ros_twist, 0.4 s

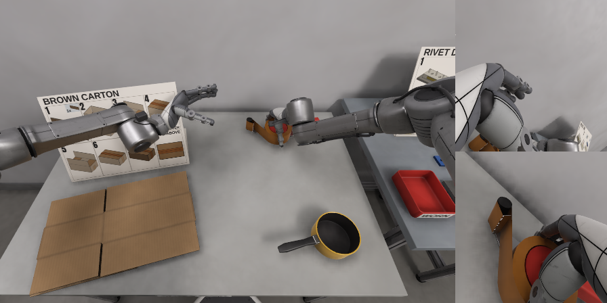R 762 -190 809, 0 0 -100, 98 18 0, 104, tips 8 -18 130, 25 113 134, 6 112 135, -11 111 131. L 649 48 1051, -4 -100 2, -99 3 -15, 104, tips 9 10 133, 25 -112 135, 7 -113 135, -11 -113 131. Base. Head 0 52. Camera 132 0 1484, 62 0 -79, 0 -100 0

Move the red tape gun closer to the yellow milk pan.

right_twist: {linear: {x: 0.000, y: 0.000, z: 0.000}, angular: {x: 0.00, y: 0.00, z: 0.00}}
right_gripper: {position: 0.058}
right_thumb: {thumb_x: -0.003, thumb_y: 0.092, thumb_z: 0.012}
right_index: {index_x: -0.002, index_y: -0.063, index_z: 0.011}
right_middle: {middle_x: 0.000, middle_y: -0.011, middle_z: 0.001}
right_ring: {ring_x: 0.000, ring_y: -0.005, ring_z: 0.003}
left_twist: {linear: {x: 0.000, y: 0.000, z: 0.000}, angular: {x: 0.00, y: 0.00, z: 0.00}}
left_gripper: {position: 0.104}
left_thumb: {thumb_x: 0.000, thumb_y: 0.000, thumb_z: 0.000}
left_index: {index_x: 0.000, index_y: 0.000, index_z: 0.000}
left_middle: {middle_x: 0.000, middle_y: 0.000, middle_z: 0.000}
left_ring: {ring_x: 0.000, ring_y: 0.000, ring_z: 0.000}
cmd_vel: {linear: {x: 0.000, y: 0.000}, angular: {z: 0.000}}
head: {pan: 0.00, tilt: 0.00}
